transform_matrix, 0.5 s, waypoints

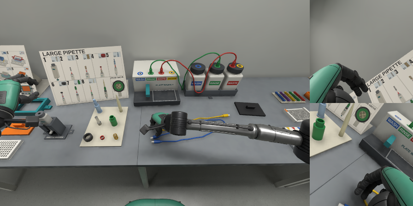R 420 -4 46, -3 11 -99, 95 30 1, 22, tips 15 28 124, 24 65 126, 6 65 125, -10 40 66, -22 39 60. L 474 453 254, 81 17 -57, -56 -11 -82, 23, tips 15 -28 124, 24 -65 125, 7 -66 125, -10 -41 66, -22 -40 59. Base. Head 0 43. Camera 109 0 566, 68 0 -73, 0 -100 0
right matrix: -0.302 0.953 -0.031 0.420 0.946 0.304 0.114 -0.004 0.118 0.005 -0.993 0.046; gripper: 0.022; thumb: 0.015 0.028 0.124; index: 0.024 0.065 0.126; middle: 0.006 0.065 0.125; ring: -0.010 0.040 0.066; little: -0.022 0.039 0.060
left matrix: 0.204 -0.557 0.805 0.474 -0.979 -0.113 0.170 0.453 -0.004 -0.823 -0.568 0.254; gripper: 0.023; thumb: 0.015 -0.028 0.124; index: 0.024 -0.065 0.125; middle: 0.007 -0.066 0.125; ring: -0.010 -0.041 0.066; little: -0.022 -0.040 0.059
base: 0.000 0.000 0.000
head: 0.001 0.756

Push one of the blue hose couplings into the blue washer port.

right matrix: -0.302 0.953 -0.036 0.417 0.945 0.304 0.118 -0.011 0.124 0.002 -0.992 0.021; index: 0.024 0.066 0.126; little: -0.021 0.039 0.060
left matrix: 0.204 -0.557 0.805 0.474 -0.979 -0.113 0.170 0.452 -0.003 -0.823 -0.568 0.254; index: 0.024 -0.065 0.126; little: -0.021 -0.039 0.059
